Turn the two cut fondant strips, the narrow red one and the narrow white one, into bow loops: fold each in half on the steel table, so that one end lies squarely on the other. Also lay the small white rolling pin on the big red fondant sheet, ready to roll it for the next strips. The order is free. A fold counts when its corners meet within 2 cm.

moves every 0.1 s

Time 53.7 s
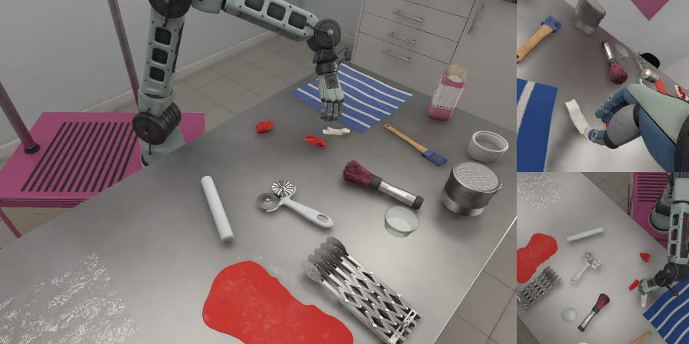C545 R560659472500600504525504403019t513523605i517555606m503556605r489555602l477557592e450583503

R498501499500482499500
R498501499499482500500
R498501499499482499500
R498502499500481499500
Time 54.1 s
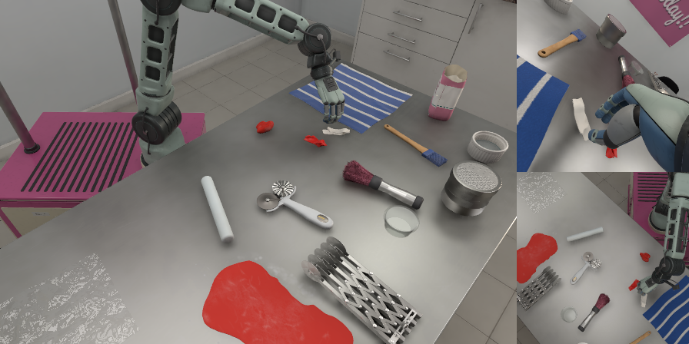C545 R559660471499600503551503414019t513523605i517555606m503556605r489555602l477557592e444581503

R498501499500482499500
R498501499499482499500
R498501499499482500500
R498502499500482500500
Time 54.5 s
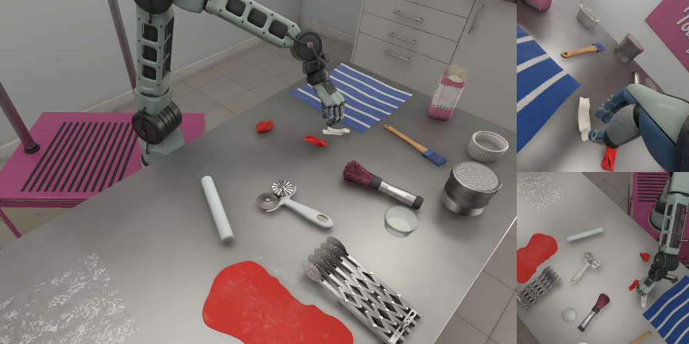C545 R559661470499600502573502432019t513523605i517555606m503556605r489555602l477557592e440580503

R498501499500482499500
R498501499500482499500
R498501499499481499500
R499501499499481499500
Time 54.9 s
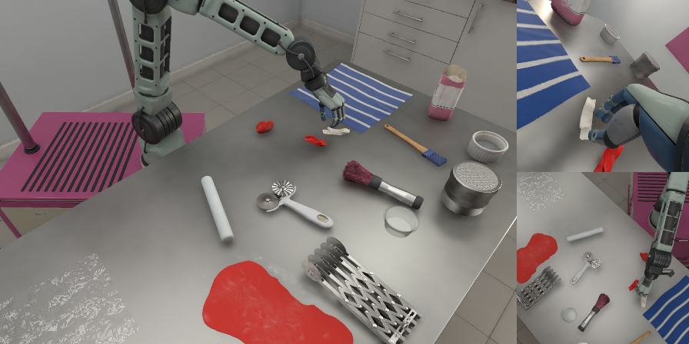C545 R558662470500600501589501455019t513523605i517555606m503556605r489555602l477557592e438580502

R498501499500482500500e497501489
R498502499500482500500
R498501498499483499500
R499500500499489500500
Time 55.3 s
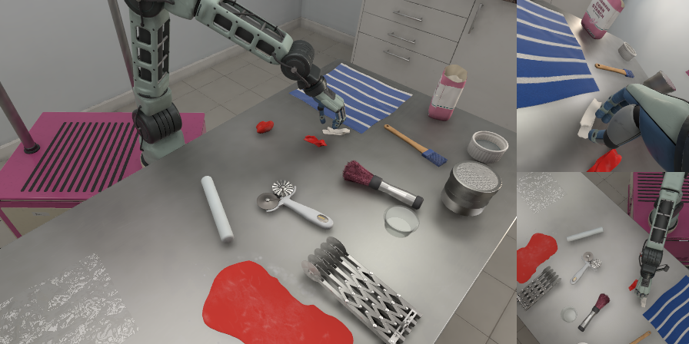C545 R558663469500600500598500480019t513523605i517555606m503556605r489555602l477557592e437580498

R499499500500496500500
R499499501
hold
hold
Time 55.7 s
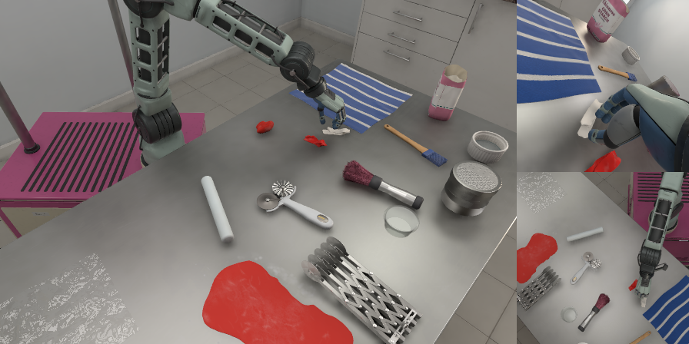C545 R558663469500600500599500484019t513523605i517555606m503556605r489555602l477557592e437580497

hold
R501509502500500499500t500503499i500497499m500499499r500497500l500497500
R502518502t501510497i500494498m500497499
R501516502500500499500t500503500i500498500m500499500
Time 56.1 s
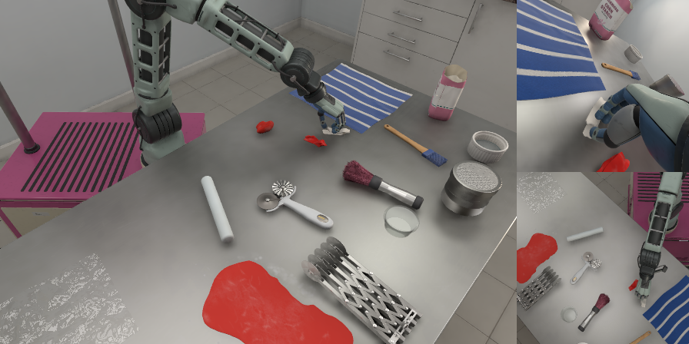C545 R559669469501600500599499484011t513529603i517551604m503554605r489553602l476555592e439581495

R500509501t501509498i500495499m500497500
R499507500t501516494i500492497m500495498
R499505500t499500500i500499500m500499500
R499502500t499491503i500505502
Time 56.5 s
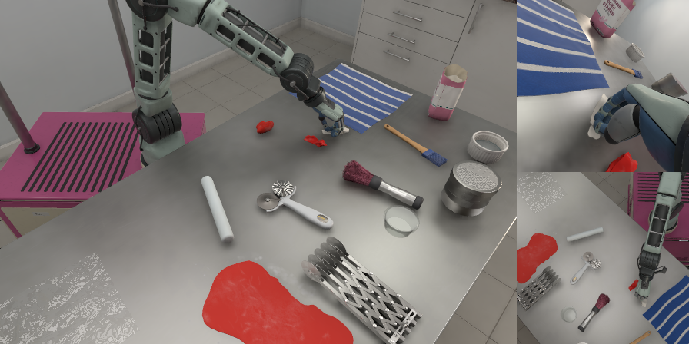C545 R559671469502600500599498484001t513535602i517546603m503551604r489552602l476554592e440581494

Rt499487504i500507502
Rt500493502i500507502m500501501
Rt499493502i500508503
Rt499493502i500509503m500501501
Rt499492502i501509503
Rt499492502i501510503
Rt500492502i501511503
R499502501t500492501i501511502
R499498501t500492501i501512502
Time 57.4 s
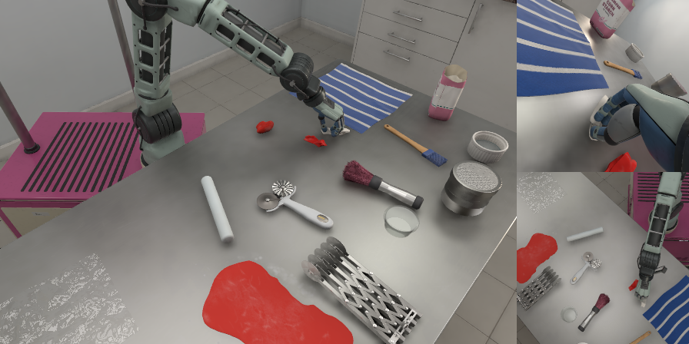C545 R559671469502600500599498484009t513529604i518549605m503552605r489552602l476554592e440581495

R499494501t500491501i501512502
R498491500
R497490500t500503500i500497500
R497493501t500506499i499493499
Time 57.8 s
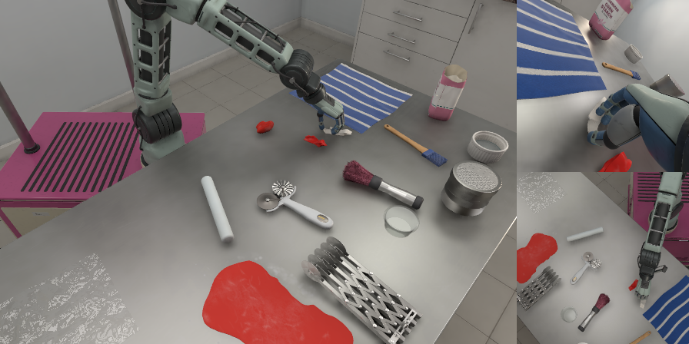C545 R559668469502600500599498484022t513521605i518559607m503552606r489552602l476554592e438581496

Ri499493499
hold
Ri500498499
R499497500
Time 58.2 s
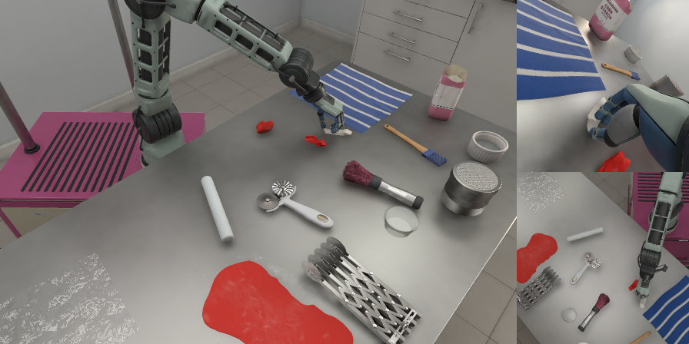C545 R558667469502600500599498484013t513526604i518552605m503552606r489552602l476554592e438581496

R501486494
R503476489
R502482493
R500493498
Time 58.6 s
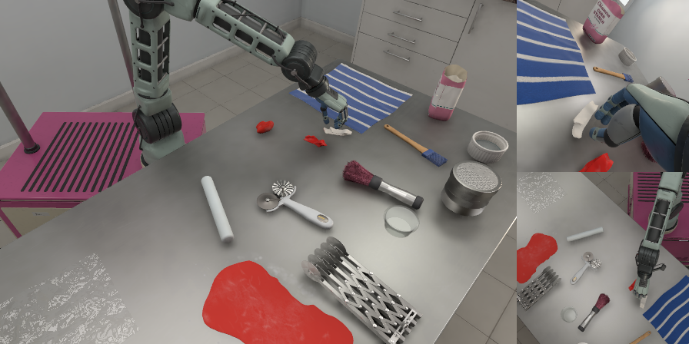C545 R560661466502600500599498484013t513527604i518552605m503552606r489552602l476554592e437580496

hold
hold
R499512507499494499500
R500524513499489498500
R499522510
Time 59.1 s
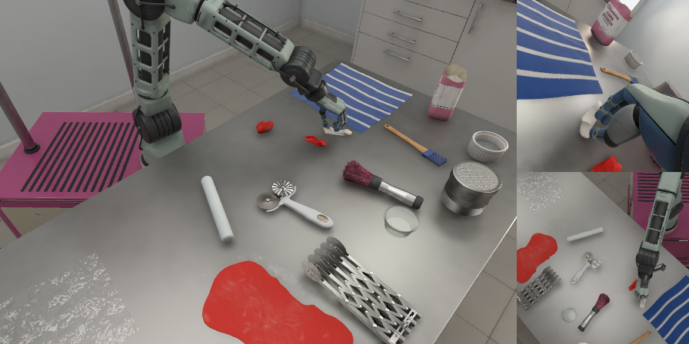C545 R560667469503600499600497492013t513527604i518552605m503552606r489552602l476554592e438581494

R498513504500498499500
R498508501
R499506500
R499503501
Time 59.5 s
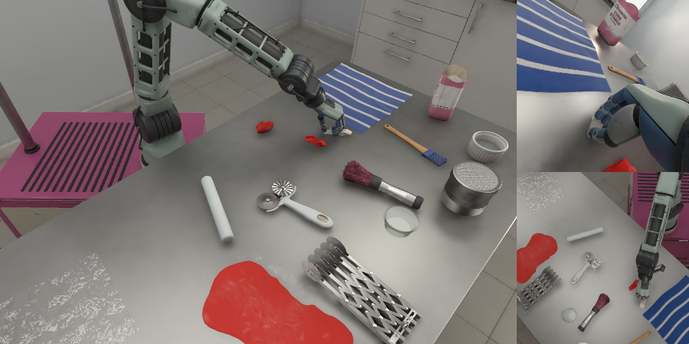C545 R560671470504600499600496494013t513526604i518551605m503552605r489552602l476554592e439581492

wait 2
Rt500504500i500497500m500495500r500495500l500495500
hold
Rt500505500i500496500m500495500r500495500l501495500
Rt500502500i500496500m500495500r500495500l501495500
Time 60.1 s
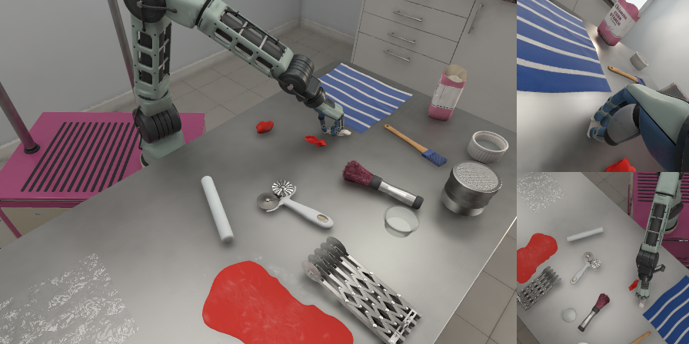C545 R560671470504600499600496494009t512527605i518549605m503549606r489547602l477549592e439581493

R499503501t500501500i500496501m500494500r500495500l500495500
Ri500495500m500494499r500495500l500495500
Ri500493499m500500499r500495500l500495500
Ri500493498r500495500l500495500
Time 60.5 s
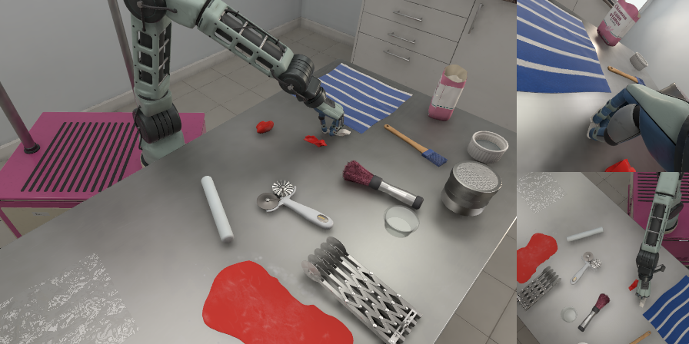C545 R560670470504600499600496494006t512526605i518545606m503546605r489541602l477543592e439581493

Rt500504499i500496499m500499500
Rt501509498m500497500
Rt501511497i499494498m500496499
Rt501511497
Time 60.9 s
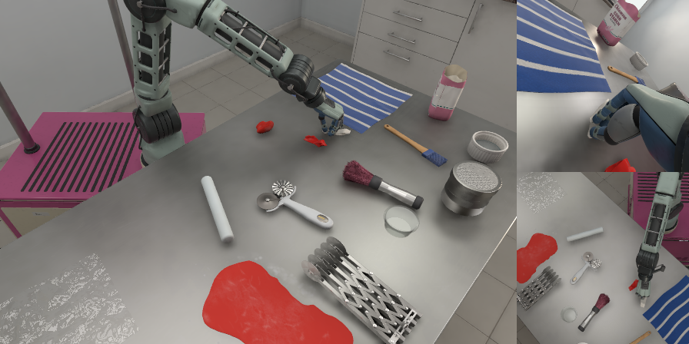C545 R560670470504600499600496494003t512528605i518545606m503543604r489538602l477540592e439581493

Rt501511497
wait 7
R499503501t502514495i499491496m500498499
R499502501t503519493i499488495m501497499
Rt503519493
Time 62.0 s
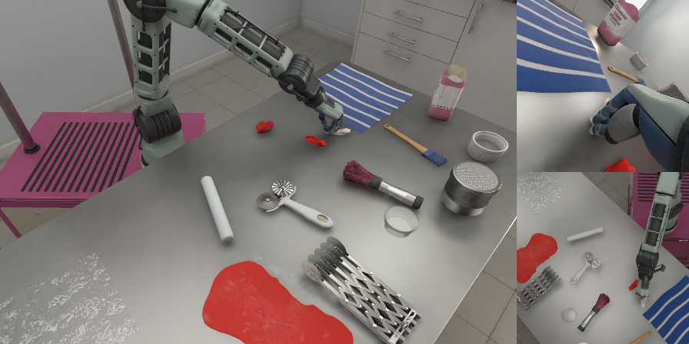C545 R560670470504600499600496494000t511534603i518543605m504542604r489538602l477540592e439581493

R499501501
hold
Ri499490496m500496498
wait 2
R499499501
R499497501i498490496
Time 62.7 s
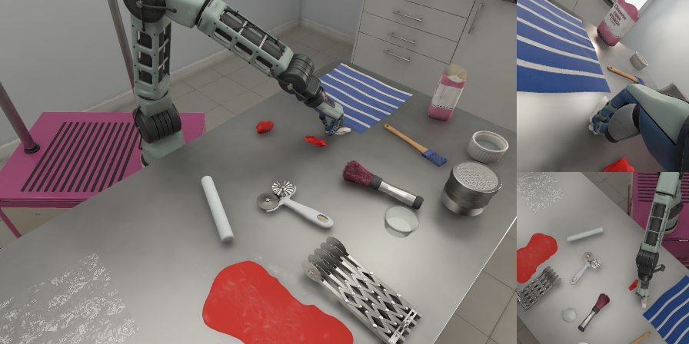C545 R559670469504600499600496494000t512536603i518543606m504543605r489538602l477540592e439581493

R499497502
hold
Ri500489496
hold
Rm500495498
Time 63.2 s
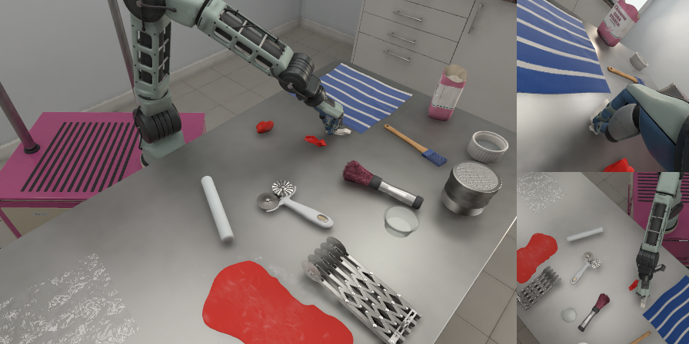C545 R559670470504600500600496494000t511537603i517542605m504542605r489538602l477540592e439581493

Rt503513495
hold
R499498500t503507497i500495498m500500499r500504500l499504501
Rt502496500i501505500m500507500r500508500l499510501
Rt502488501i501512500m500512500r500515500l500515500
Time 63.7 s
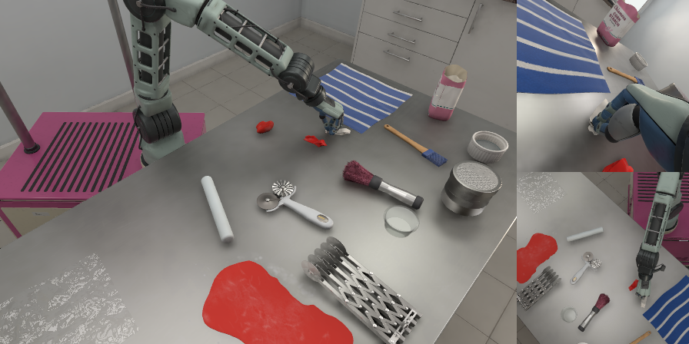C545 R559669470504600500600496494000t512535603i517541605m503546605r489544602l476546593e439581493

Rt501486502i501515501r500510500
Rr501507500
Rt500496501i500505500r500504500l501503500
Rm500501500
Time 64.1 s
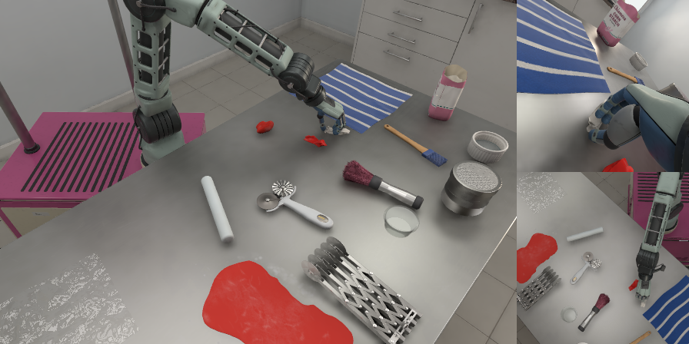C545 R559669470504600500600496494019t512523605i518555606m503554605r490554602l477556592e439581493

Rr500502500
R499498501t500501500
R499497501
R499495501
R499493500
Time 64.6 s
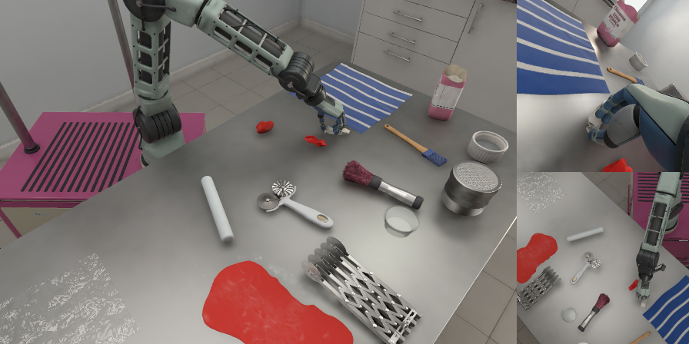C545 R559669470504600500600496494018t513524605i518555606m503555605r490555602l477556592e438581493

R499488500
R500483500
R501480495
R502480490
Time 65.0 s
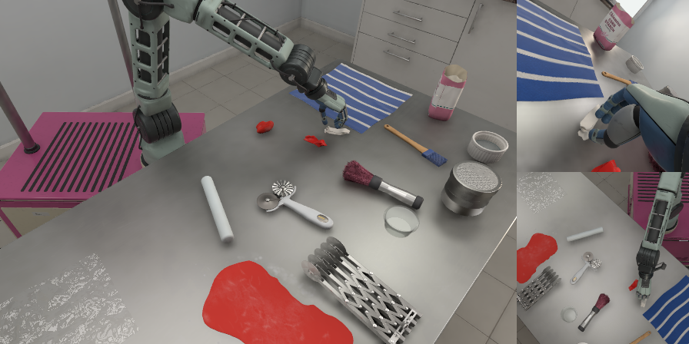C545 R560662469504600500600496494018t513524605i518555606m503555605r490555602l477556592e437581495

R501487493
hold
R499498500
hold
R498498499t500496500i500503500m500503500r500504500l500504500
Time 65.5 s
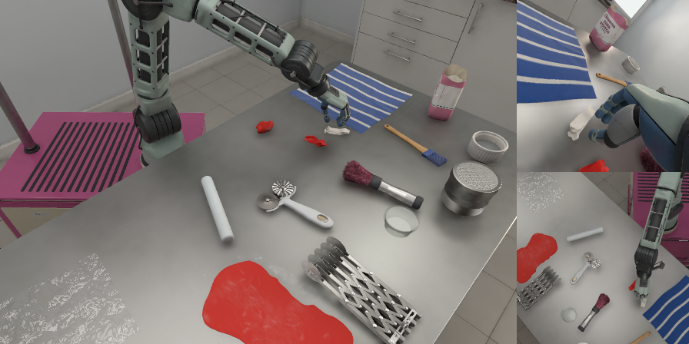C545 R560659467504600500600496494018t513524605i518555606m503555605r490555602l477556592e437581495

R490493492500498500500t500488500i500512500m500512500r500512500l500511500
R481487484500497501500t500480500i500519500m500516501r500518500l499517500
R475481478500496501500t500482500i500518500m500515501l500515499
R470478473500495500500m500511500r500511500
